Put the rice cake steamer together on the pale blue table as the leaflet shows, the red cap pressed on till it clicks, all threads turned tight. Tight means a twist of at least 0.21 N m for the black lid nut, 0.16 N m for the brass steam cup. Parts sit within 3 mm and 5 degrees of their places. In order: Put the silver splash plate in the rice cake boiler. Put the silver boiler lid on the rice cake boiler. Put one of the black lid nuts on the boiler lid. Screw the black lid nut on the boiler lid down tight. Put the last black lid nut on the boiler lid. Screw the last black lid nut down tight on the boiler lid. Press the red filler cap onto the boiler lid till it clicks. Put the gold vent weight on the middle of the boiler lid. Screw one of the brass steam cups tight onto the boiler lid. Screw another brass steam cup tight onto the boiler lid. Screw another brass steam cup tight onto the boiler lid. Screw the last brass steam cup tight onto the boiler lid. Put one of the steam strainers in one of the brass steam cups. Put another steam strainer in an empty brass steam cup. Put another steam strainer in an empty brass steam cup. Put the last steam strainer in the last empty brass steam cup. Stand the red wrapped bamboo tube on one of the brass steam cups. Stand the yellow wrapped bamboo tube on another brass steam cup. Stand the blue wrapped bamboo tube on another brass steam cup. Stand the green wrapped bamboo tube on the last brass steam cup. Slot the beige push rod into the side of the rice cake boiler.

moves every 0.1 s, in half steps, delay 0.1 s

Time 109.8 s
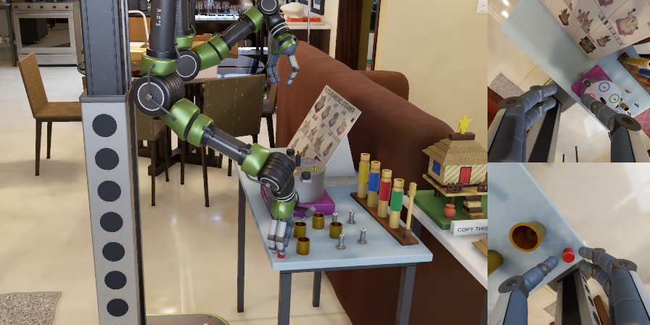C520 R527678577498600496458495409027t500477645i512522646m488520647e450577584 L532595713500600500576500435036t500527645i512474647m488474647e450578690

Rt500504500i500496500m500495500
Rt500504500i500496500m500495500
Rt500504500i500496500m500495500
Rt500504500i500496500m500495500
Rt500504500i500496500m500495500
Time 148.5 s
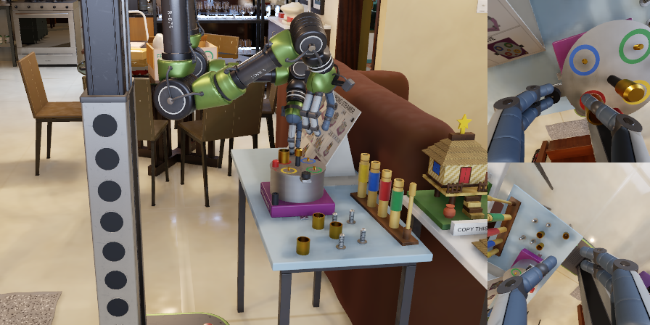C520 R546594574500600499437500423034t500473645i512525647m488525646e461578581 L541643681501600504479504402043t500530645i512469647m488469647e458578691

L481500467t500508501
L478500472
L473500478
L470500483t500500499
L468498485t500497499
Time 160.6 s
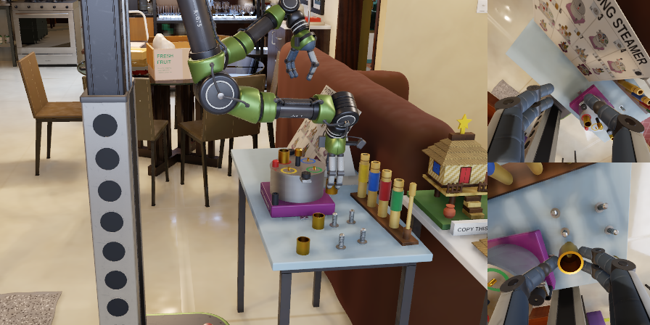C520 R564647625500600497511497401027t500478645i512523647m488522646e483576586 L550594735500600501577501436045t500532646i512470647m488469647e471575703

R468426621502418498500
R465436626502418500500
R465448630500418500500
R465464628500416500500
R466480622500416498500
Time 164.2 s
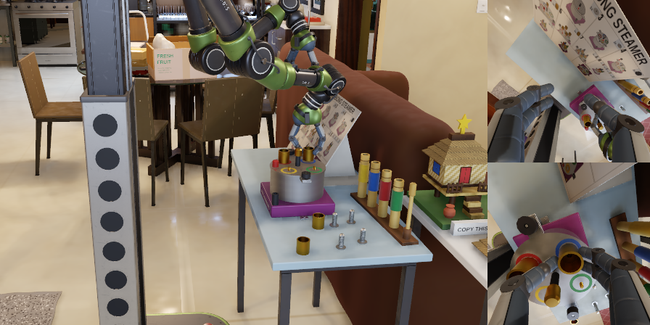C520 R552642675507600502599493489027t500478645i512523647m488522646e503561617 L550594735500600501577501436045t500532646i512470647m488469647e470575703

R498498498
hold
hold
hold
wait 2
R498498500500546500500
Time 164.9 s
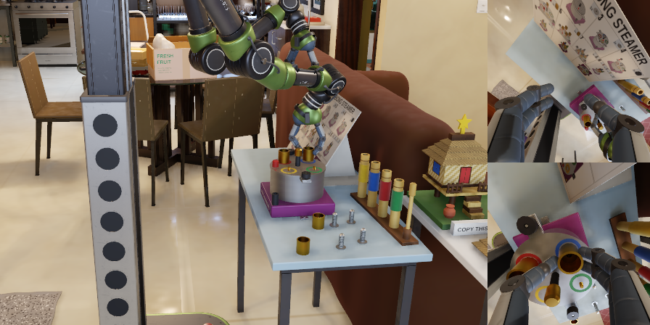C520 R552642674507600502599493489027t500478645i512522647m488522646e503561616 L550594735500600501577501436045t500532646i512470647m488469647e470575703

R498498502500594500500
R500500502500630500500
R500498502502634500500
R500494500502598500500
R498492500
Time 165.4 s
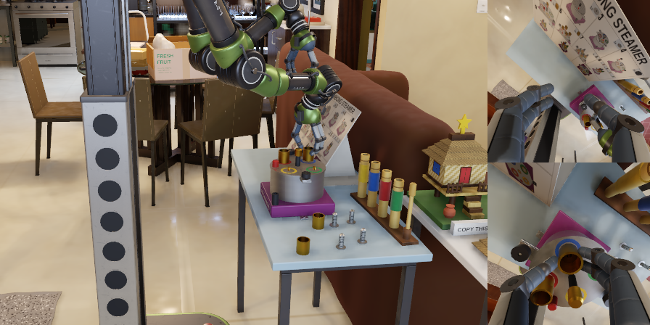C520 R552642675506600496565493424027t500478645i512522647m488522646e495567609 L549594735500600501577501436045t500532646i512470647m488469647e470575703

hold
hold
R498492498500502498500
hold
hold
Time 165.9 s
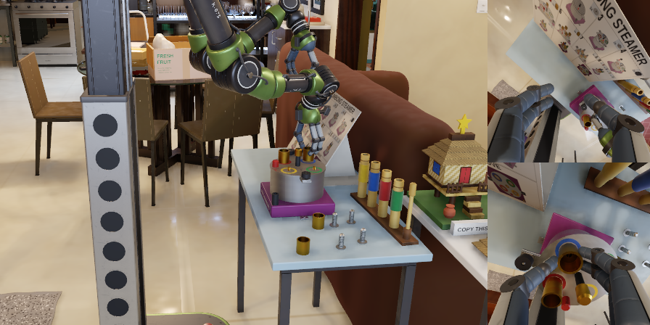C520 R552642675506600496558493419027t500477645i512522647m488522647e494568608 L550594735500600501577501436045t500532646i512470647m488469647e470575703

hold
R498498498
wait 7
R498498498
hold
hold
hold
R498494498t500511497i500490497m500491497
Rt500504499i500496499m500496499
R498494500t500499500i500501500m500501500
R498494498500496500500t500498500i500502500m500502500
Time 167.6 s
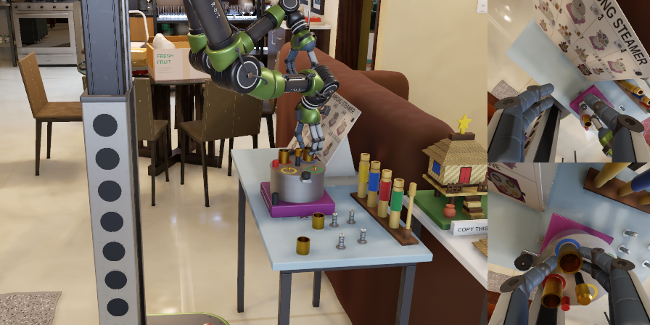C520 R552642675506600496558493419029t500477645i512523647m488522647e494568608 L550594735500600501577501436045t500532646i512470647m488469647e470575703

R503494492501476504500t500497500i500503500m500503500
R512496486501458508500t500496500i500504500m500504500
R533500493501462508500t500492500i500507500m500507500
R551500499t500493500
R562500489t500496499
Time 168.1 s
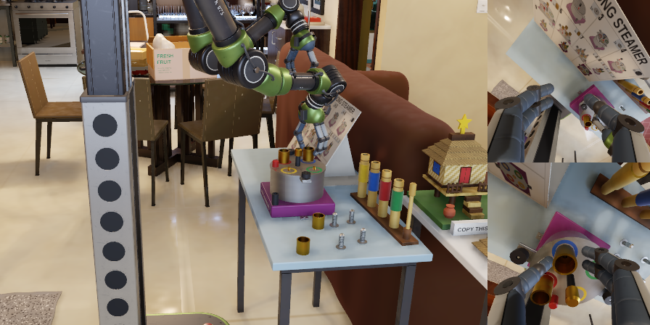C520 R556642674503600497573496432047t500465646i512530647m488530647e502564612 L549594735500600501577501436045t500532646i512470647m488469647e470575703

R561498471i500501499
R538498445500500500500t500504499
R509500428t500507500
R468502431t500509499
R433504446t500506499
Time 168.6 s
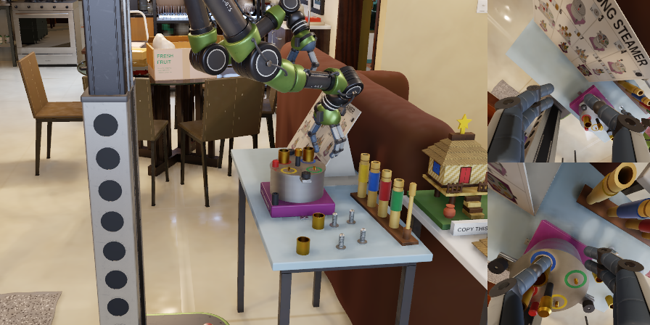C520 R564641666503600498573497431044t500470645i512531646m488531647e505563609 L550595735500600501577501436045t500532646i512470647m488469647e470575703

R423504485
R432502522t500496501
R460502553t500494502
R492502566t500493502
R525500560t500492502
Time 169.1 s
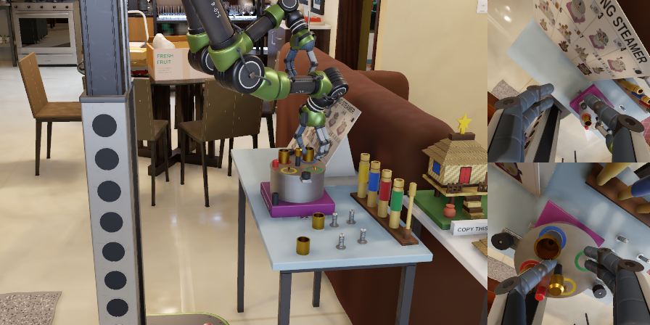C520 R553642667502600497574497433042t500472644i512531646m488531647e497568606 L549594734500600501577501436045t500532646i512470647m488469647e470575703

R554500544t500496501
R563500509
R560498477t500504500
R535498444t500505500
R507498428t500507499
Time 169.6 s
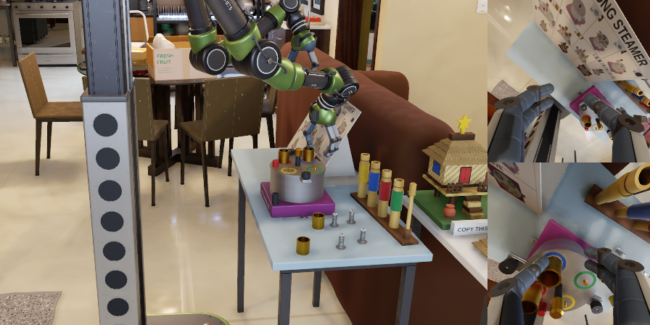C520 R565642672503600498573497432052t500462646i512531646m488531647e508560613 L550595735500600501577501436045t500532646i512470647m488469647e470575703

R466500432t500507499
R435502450t500504499
R427504489t500499500
R434504523t500496501
R460504551t500493501
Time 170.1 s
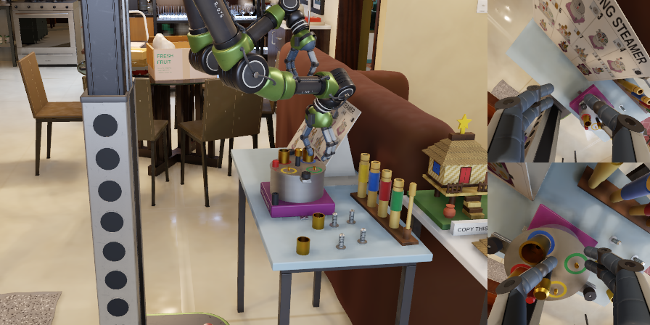C520 R555642664503600498573497432039t500475644i512531646m488531647e497568605 L549594734500600501577501436045t500532646i512470647m488469647e470575703

R490502565t500491502
R525500560t500491501
R554500546t500495501
R563500511
R560498477t500504500
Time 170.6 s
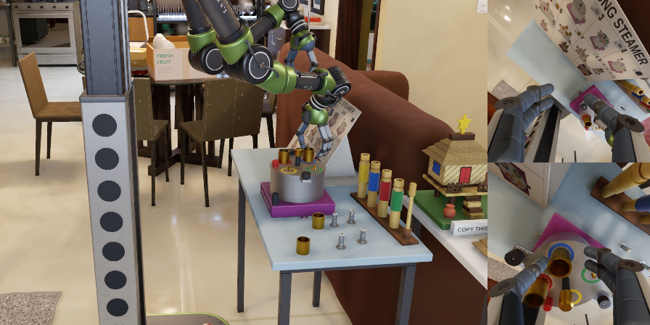C520 R559642675502600497574496433052t500461646i512531646m488531647e505561613 L550595736500600501577501436045t500532646i512470647m488469647e471575703

R536498445t500505500
R507498428t500507499
R466500432t500507499
R434502452t500504499
R425502489
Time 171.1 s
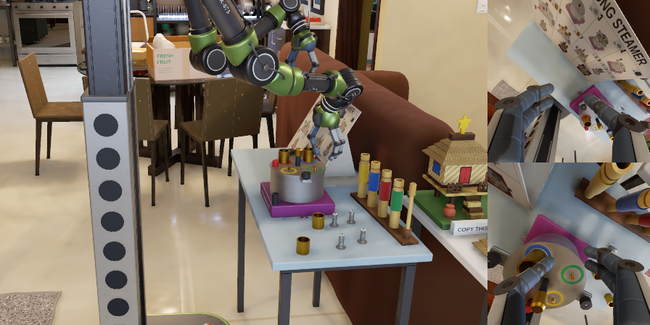C520 R561642664503600498573497432041t500473644i512531646m488531647e502565606 L550594735500600501577501436045t500532646i512470647m488469647e470575703

R434504525t500496501
R458504554t500493501
R482502568t500491502
R500500557t500491502
R507498535
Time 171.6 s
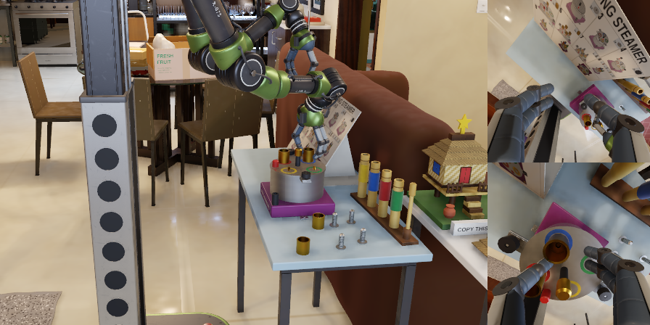C520 R553642672503600497574496433048t500465646i512531646m488531647e499566609 L549594735500600501577501436045t500532646i512470647m488469647e471575703

Rt500499500
Rt500502499
Rt500503499
hold
hold
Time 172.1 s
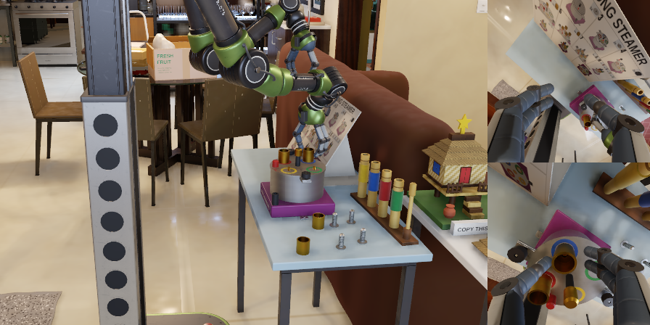C520 R554642673503600497574496432047t500467645i512531646m488531647e499565610 L550594735500600501577501436045t500532646i512470647m488469647e470575703

R523500505
R547500507
R564500493
R563498473t500503500
R538500445t500506500
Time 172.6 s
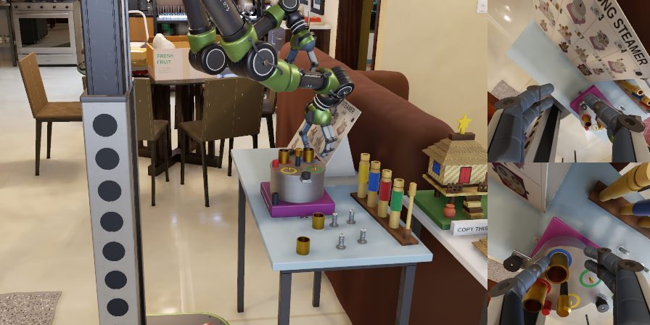C520 R562643674502600498573497432051t500462646i512531646m488531647e507560614 L550595736500600501577501436045t500532646i512470647m488469647e470575703

R509500427t500508500
R468502431t500507499
R437502450t500504499
R427502489t500499500
R434502525t500496501
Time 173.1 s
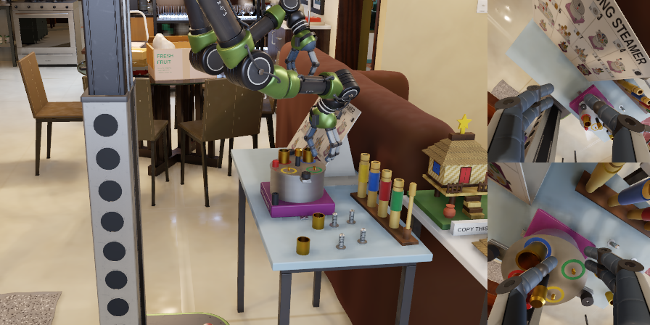C520 R560642663503600498573497432039t500475644i512531646m488531647e502565607 L550594734500600501577501436045t500532646i512470647m488469647e470575703

R460502551t500493501
R489502563t500491502
R514500557t500490502
R530498543t500494501
R531500523
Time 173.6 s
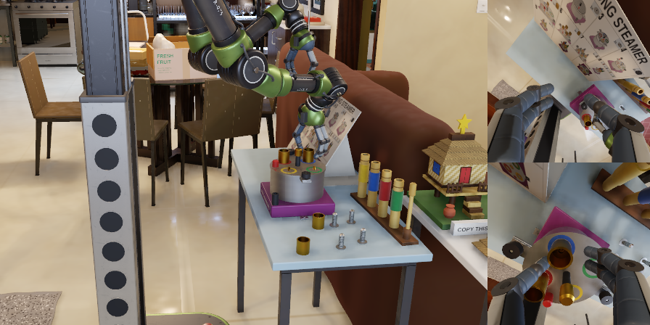C520 R555643673502600497574496433050t500464646i512531646m488531647e501564611 L549594735500600501577501436045t500532646i512470647m488469647e471575703

R527498510t500502500
R526496500t500503500
R525496494t500504499
R524498487t500504499
R525498481t500506499
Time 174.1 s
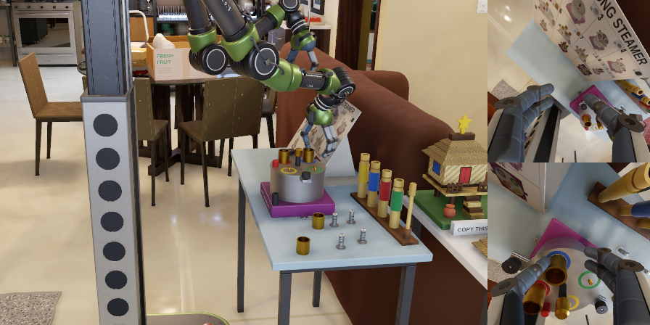C520 R561643674502600497574496432051t500463646i512531646m488531647e506561614 L549594735500600501577501436045t500532646i512470647m488469647e470575703

R524498475t500507499
R519500468t500507499
R512500463t500506499
R502498460t500504500
R492498460
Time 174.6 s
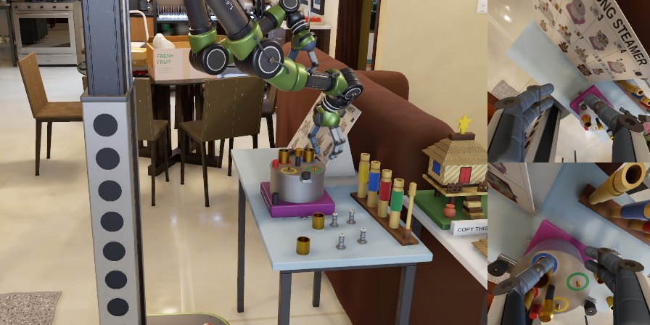C520 R565643669503600498573496432043t500471645i512531646m488531647e508560612 L550594735500600501577501436045t500532646i512470647m488469647e470575703

R483500463500498500500
R478500468t500499500
R472500474t500498500
R466500481t500497500
R465498489t500496501
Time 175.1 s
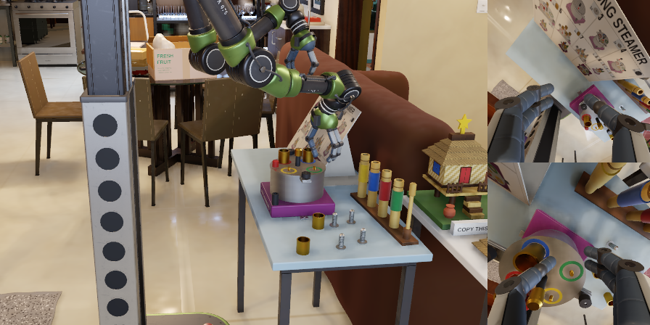C520 R562643663503600498574497432041t500472645i512531646m488531647e504564607 L550594735500600501577501436045t500532646i512470647m488469647e470575703

R464498499t500495501
R462498509t500495501
R458500524t500494501
R456500538
R474500553t500495500
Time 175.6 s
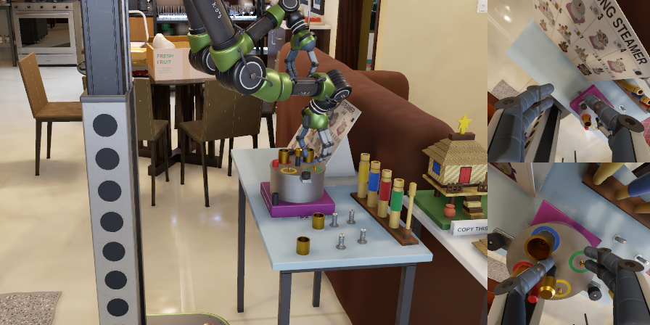C520 R553643665502600498574497433046t500467646i512531646m488531647e496568605 L550594735500600501577501436045t500532646i512470647m488469647e470575703

R497498558500496500500
R507498546500478500500t500501500
R504500525500454500500t500503500
R497500508500438500500
R494500501500430500500
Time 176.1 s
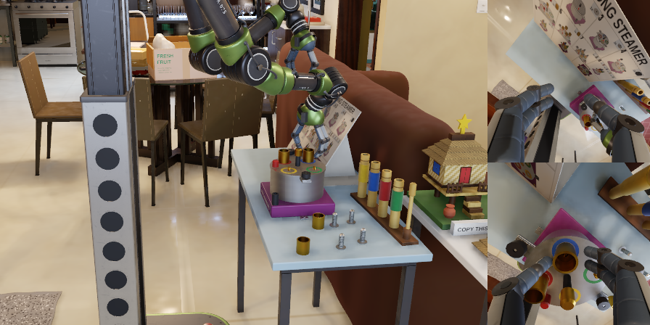C520 R553643674503600498586496449047t500467646i512531646m488531647e502563613 L550594735500600501577501436045t500532646i512470647m488469647e470575703

R490498501500428500500
R490498502500432500500
R492498501500452500500
R496498499500474500500
R498498498
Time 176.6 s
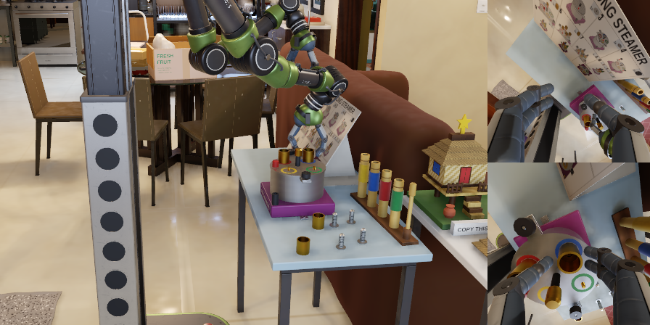C520 R552643675504600499599496488046t500468646i512531646m488531647e505558619 L550594735500600501577501436045t500532646i512470647m488469647e470575703

hold
hold
hold
Rt500506500i500496501m500494500
hold
Rt500506500i500495500m500494500
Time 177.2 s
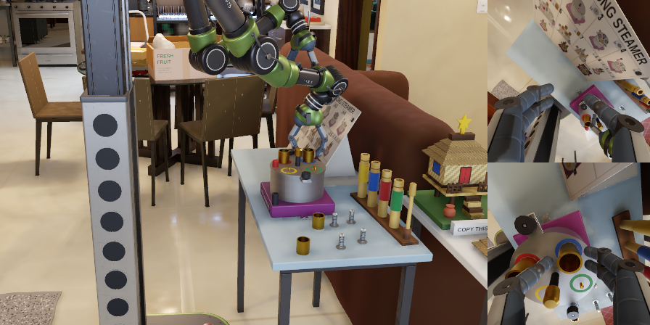C520 R552643674504600499599496489041t500470646i512529647m488529647e506558619 L550594735500600501577501436045t500532646i512470647m488469647e470575703

Rt500506500i500494500m500494500
Rt500506500i500494500m500494500
R498498498500504500500t500506500i500494500m500494500
R498498498500524500500t500502499i500498499m500499499
R498498498500546498500t500511496i500492497m500492497
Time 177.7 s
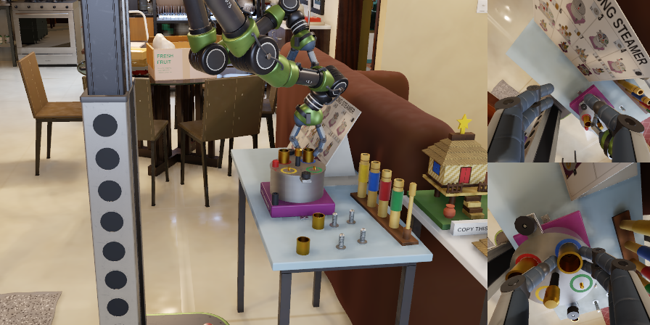C520 R552643675504600499599496487029t500476646i512523647m488522647e506558619 L550594735500600501577501436045t500532646i512470647m488469647e470575703

R498498498500564498500t500521491i500484494m500484494
R498498500500572500500t500527487i500479492m500478492
R500498498502576500500t500526488m500479492
R500496498502574500500
R500496498502560500500
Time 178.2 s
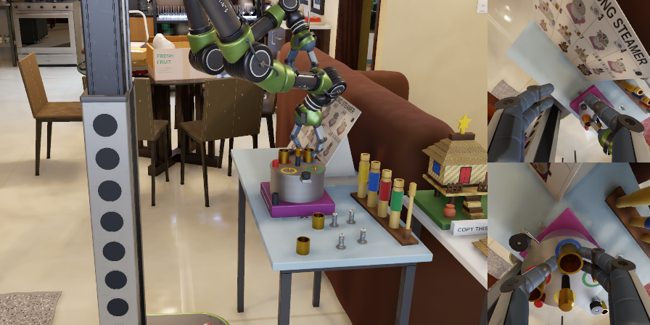C520 R552644675503600497583496445026t500479645i512522646m488522646e500564612 L550594735500600501577501436045t500532646i512470647m488469647e470575703

R500496498500544500500
R498498498500484500500
hold
hold
hold
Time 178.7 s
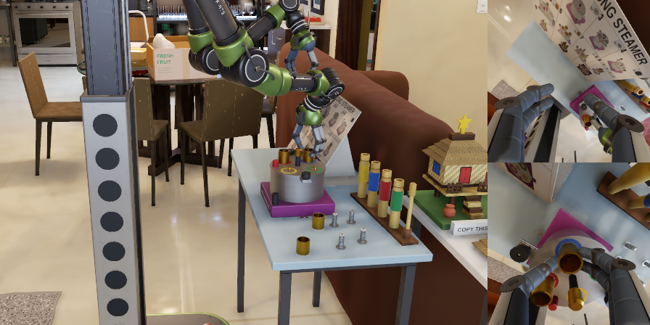C520 R552644675503600497578496438026t500479645i512522646m488521646e500564612 L550594735500600501577501436045t500532646i512470647m488469647e470575703

hold
R498496498502514498500
R501494496502530498500
R500494498502540498500
R500494498500542500500
